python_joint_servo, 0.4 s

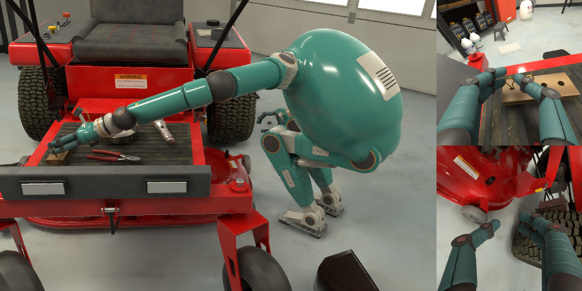R joints 14 40 -31 136 -25 -40 65, 400 -123 286, 75 36 -56, 64 -15 75, 30, tips 0 -24 145, 12 23 147, -12 22 146. L joints -21 91 37 61 43 -5 148, 515 901 515, 67 61 -41, 59 -78 -19, 12, tips 0 16 146, 12 -12 146, -12 -14 147. Torso joints 2. Base. Camera -508 1433 1086, 54 -71 -46, -78 -62 5
right.servo_j([0.240, 0.692, -0.536, 2.379, -0.434, -0.700, 1.136])
right.gripper.move(0.030)
right.move_thumb(0.000, -0.024, 0.145)
right.move_index(0.012, 0.023, 0.147)
right.move_middle(-0.012, 0.022, 0.146)
left.servo_j([-0.365, 1.589, 0.652, 1.056, 0.753, -0.079, 2.575])
left.gripper.move(0.012)
left.move_thumb(0.000, 0.016, 0.146)
left.move_index(0.012, -0.012, 0.146)
left.move_middle(-0.012, -0.014, 0.147)
torso.move(0.002)
base.move(0.000, 0.000, 0.000)

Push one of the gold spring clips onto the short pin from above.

right.move_middle(-0.012, 0.023, 0.146)
left.gripper.move(0.000)
left.move_thumb(0.000, 0.006, 0.142)
left.move_index(0.012, -0.008, 0.144)
left.move_middle(-0.012, -0.006, 0.144)
